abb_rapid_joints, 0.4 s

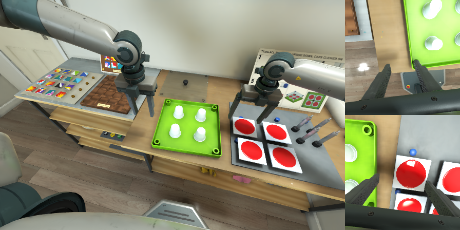R joints 88 48 -89 110 -92 90 -114, 569 -250 105, 0 0 -100, -7 -100 0, 116. L joints 124 40 -124 128 104 -66 78, 472 193 171, 0 0 -100, 0 -100 0, 60. Torso joints 666. Base. Camera 132 12 587, 63 11 -76, 17 -99 0
T_ROB_R: MoveAbsJ [87.7,47.8,-89.1,110.3,-91.6,89.5,-113.6], vmax, fine, tool0;
T_ROB_R: g_MoveTo 116.3;
T_ROB_L: MoveAbsJ [123.6,39.6,-124.0,128.1,104.2,-66.3,77.7], vmax, fine, tool0;
T_ROB_L: g_MoveTo 60.1;
Set_torso [665.7];
Set_base [0.0,0.0,0.0];

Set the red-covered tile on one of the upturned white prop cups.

T_ROB_R: MoveAbsJ [87.2,50.3,-91.4,109.2,-92.9,87.2,-117.1], vmax, fine, tool0;
T_ROB_L: MoveAbsJ [123.9,39.6,-123.9,128.0,104.5,-66.5,77.6], vmax, fine, tool0;
Set_torso [663.2];
Set_base [0.0,0.1,0.0];
